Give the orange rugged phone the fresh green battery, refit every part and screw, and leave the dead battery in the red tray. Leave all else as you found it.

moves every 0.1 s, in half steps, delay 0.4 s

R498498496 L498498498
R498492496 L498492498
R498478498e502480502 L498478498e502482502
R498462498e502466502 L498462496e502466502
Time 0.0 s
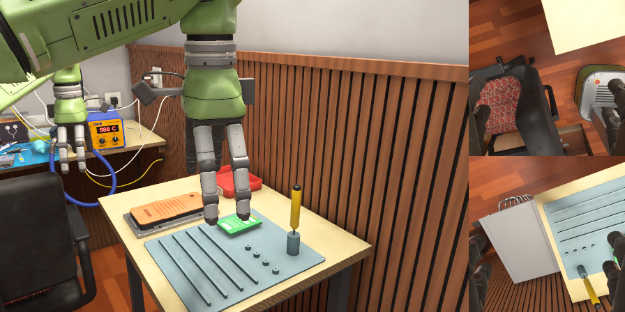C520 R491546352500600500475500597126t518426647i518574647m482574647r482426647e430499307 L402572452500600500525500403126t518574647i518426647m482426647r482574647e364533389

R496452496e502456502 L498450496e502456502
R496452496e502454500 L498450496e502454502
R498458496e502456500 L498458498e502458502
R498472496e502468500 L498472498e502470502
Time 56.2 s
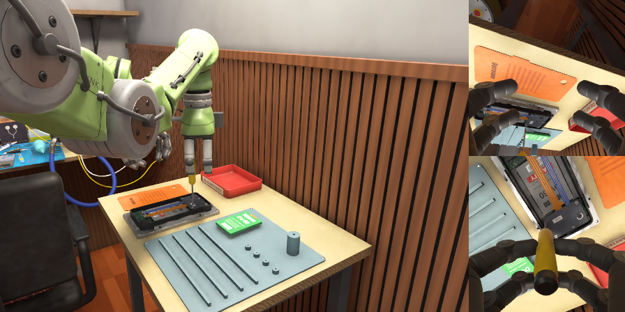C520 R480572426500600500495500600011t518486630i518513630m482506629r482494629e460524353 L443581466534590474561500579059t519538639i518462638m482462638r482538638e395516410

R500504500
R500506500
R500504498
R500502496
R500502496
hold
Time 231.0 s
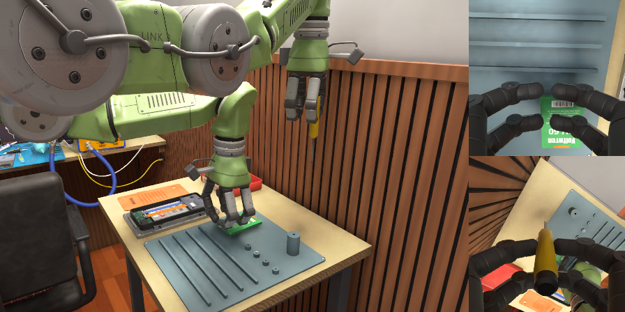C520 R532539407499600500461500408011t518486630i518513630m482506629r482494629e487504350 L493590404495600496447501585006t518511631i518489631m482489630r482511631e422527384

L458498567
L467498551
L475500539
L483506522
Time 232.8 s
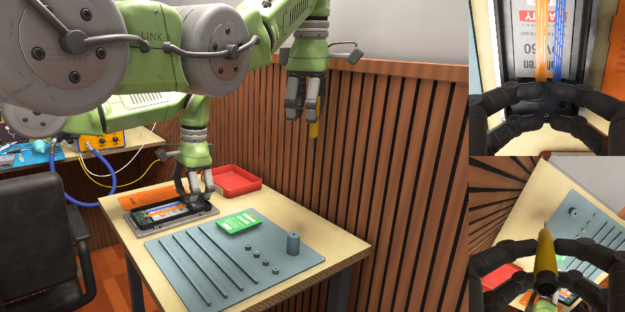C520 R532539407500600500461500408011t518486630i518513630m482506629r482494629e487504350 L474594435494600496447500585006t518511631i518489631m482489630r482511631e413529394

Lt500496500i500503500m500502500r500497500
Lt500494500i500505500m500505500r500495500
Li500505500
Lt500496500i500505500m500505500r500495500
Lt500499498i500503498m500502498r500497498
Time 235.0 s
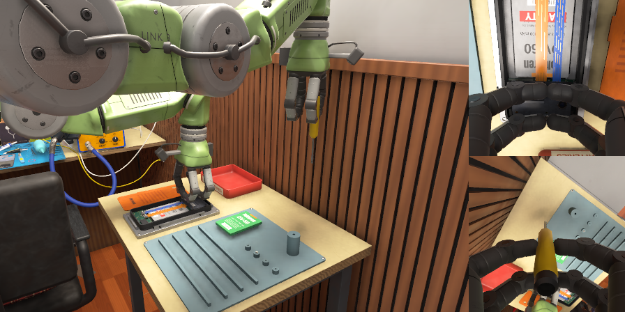C520 R532539407500600500461500408011t518486630i518513630m482506629r482494629e487504350 L474593435494600496447500585000t518507630i518493630m482492630r482508631e413528394

L529486447
L542496423
L550500411
L552502409
L552500411
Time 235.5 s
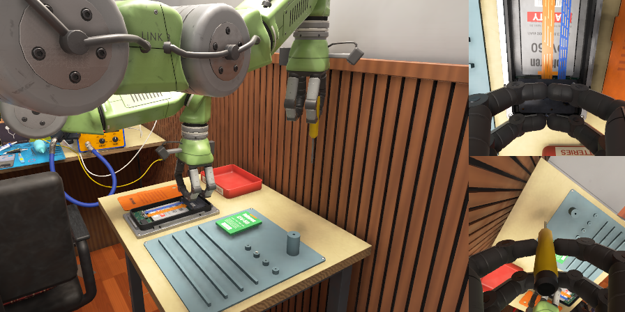C520 R532539407500600500461500408011t518486630i518513630m482506629r482494629e487504350 L475591433495600497447500585000t518507630i518493630m482492630r482508631e413528394

L550502411
L550500411
L552500411
L550500413
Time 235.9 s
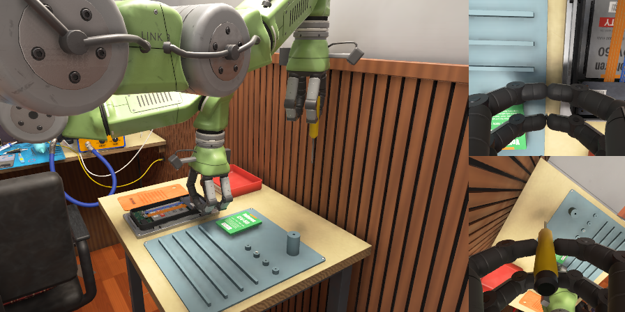C520 R532539407500600500461500408011t518486630i518513630m482506629r482494629e487504350 L486591416494600497447499585000t518507630i518493630m482492630r482508631e418528388

L548500417
L540500431
L529500445
L521504459
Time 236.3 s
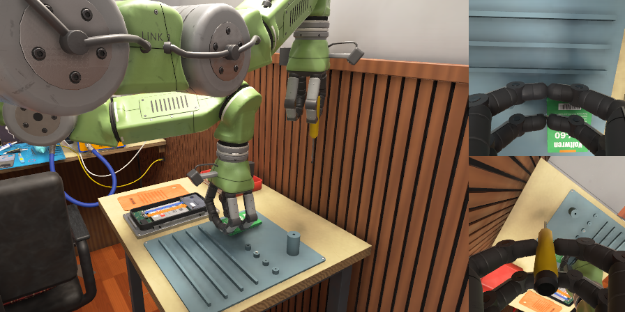C520 R532539407500600500461500408011t518486630i518513630m482506629r482494629e487504350 L497592397494600497447499585000t518507630i518493630m482492630r482508631e425528383

L517506466
L511510480
L502512492
L498508498
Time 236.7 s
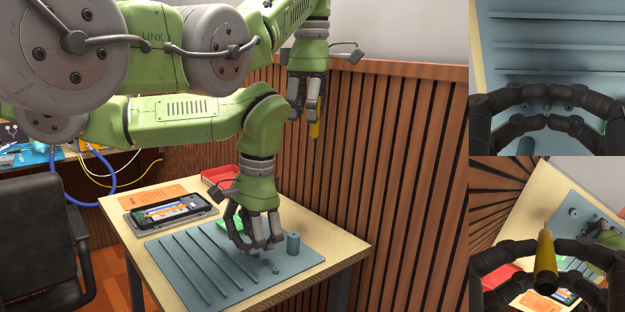C520 R532539407499600500461500408011t518486630i518513630m482506629r482494629e487504350 L506592382494600497447499585000t518507630i518493630m482492630r482508631e433525378

hold
hold
hold
hold
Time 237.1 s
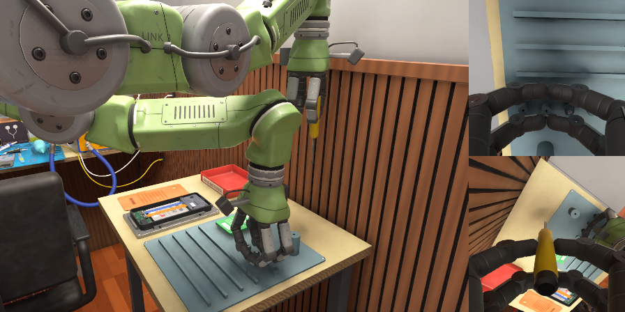C520 R532539407499600500461500408011t518486630i518513630m482506629r482494629e487504350 L509594377494600497447500585000t518507630i518493630m482492630r482508631e435525376

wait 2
L498500500
L496502500
hold
L498500498
hold
L498500500
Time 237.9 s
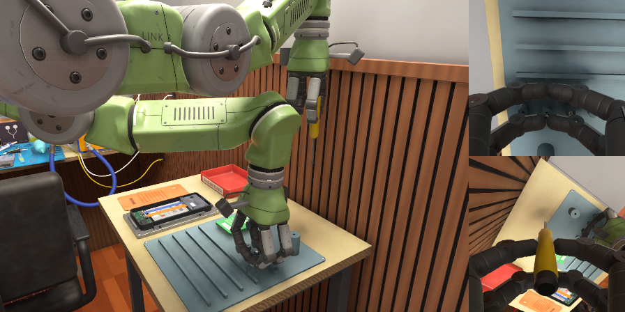C520 R532539407499600500461500408011t518486630i518513630m482506629r482494629e487504350 L509595377494600496447500585000t518507630i518493630m482492630r482508631e435525376

L498500502
L498500502
L498502500
hold
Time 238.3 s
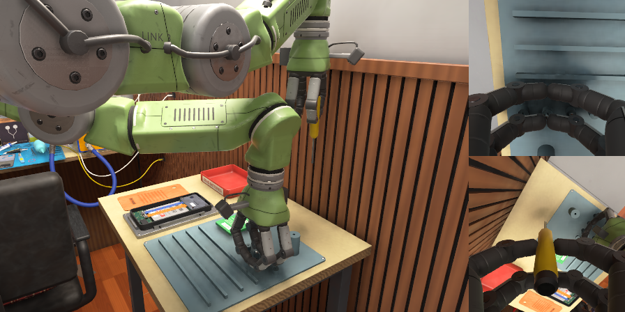C520 R532539407499600500461500408011t518486630i518513630m482506629r482494629e487504350 L509595377494600496447500585000t518507630i518493630m482492630r482508631e435525376

hold
hold
hold
hold
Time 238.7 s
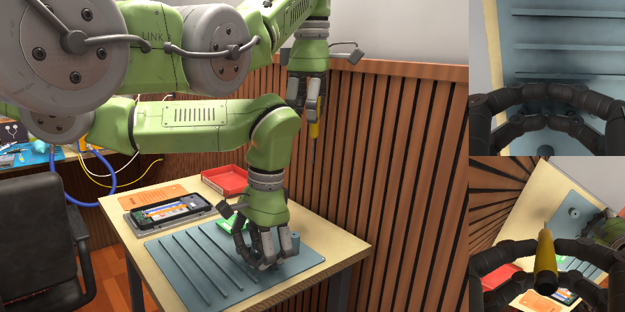C520 R532539407499600500461500408011t518486630i518513630m482506629r482494629e487504350 L509596377494600497447500585000t518507630i518493630m482492630r482508631e435525376

hold
L498500500
L498502500
hold
hold
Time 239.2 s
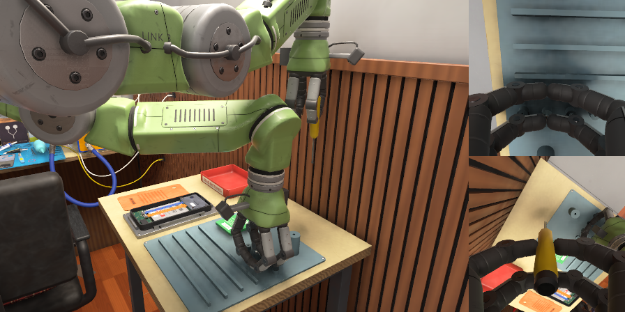C520 R532539407499600500461500408011t518486630i518513630m482506629r482494629e487504350 L509596377494600497447500585000t518507630i518493630m482492630r482508631e435525376

hold
hold
hold
L498500500
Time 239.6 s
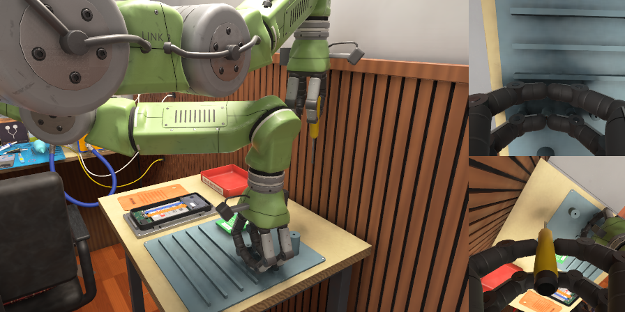C520 R532539407499600500461500408011t518486630i518513630m482506629r482494629e487504350 L509596377494600497447500585000t518507630i518493630m482492630r482508631e435525376

hold
L498500500
hold
hold
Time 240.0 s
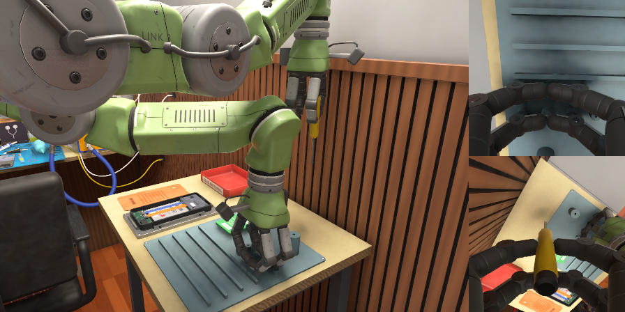C520 R532539407499600500461500408011t518486630i518513630m482506629r482494629e487504350 L509596377494600497447500585000t518507630i518493630m482492630r482508631e435525376

hold
hold
Lm500502499
Lt500501500i500499500m500500499r500500499
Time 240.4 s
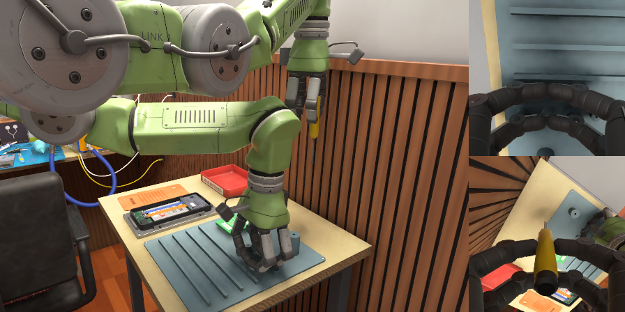C520 R532539407499600500461500408011t518486630i518513630m482506629r482494629e487504350 L509597377494600497447500585000t518507630i518493630m482492630r482508631e436525376

Lt500504500i500497500m500498500r500502499
Li500496501m500497501r500503500
Lm500497501
Li500498500
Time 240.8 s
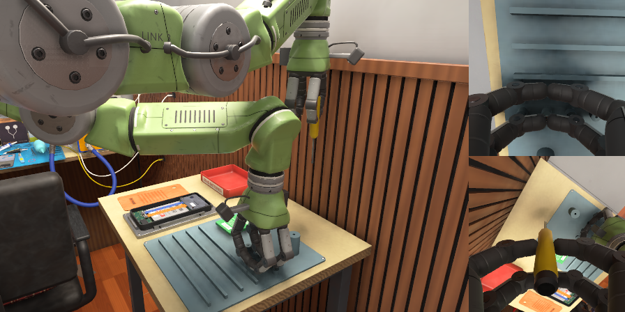C520 R532539407499600500461500408011t518486630i518513630m482506629r482494629e487504350 L509597377494600497447500585000t518507630i518493630m482492630r482508631e436525376

L496490498t500501501
L496472498
L486464514
L467470539
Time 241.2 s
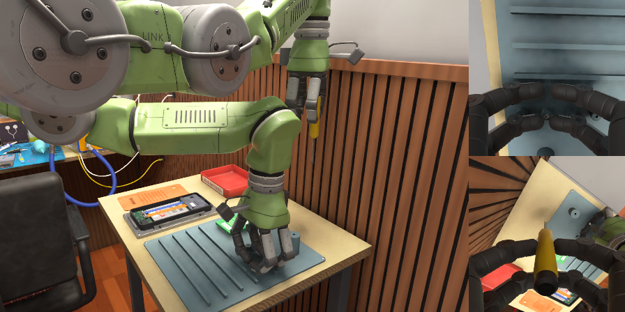C520 R532539407499600500461500408011t518486630i518513630m482506629r482494629e487504350 L509597377494600497447500585004t518510630i518490631m482490631r482511630e436525376

L448482563
L440490576
L436496580
L434498582
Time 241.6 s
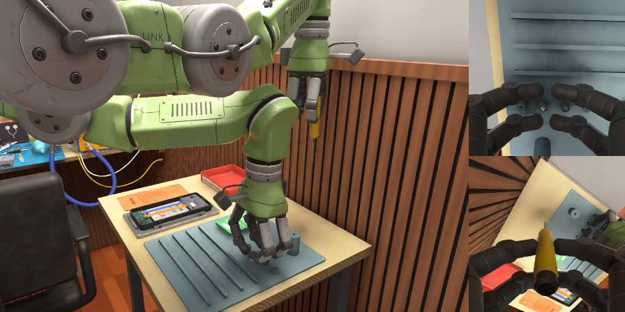C520 R532539407499600500461500408011t518486630i518513630m482506629r482494629e487504350 L506591381495600497447500585006t518511631i518489630m482489631r482511631e432526377

L434498580
L436498580
L436498580
L434498580
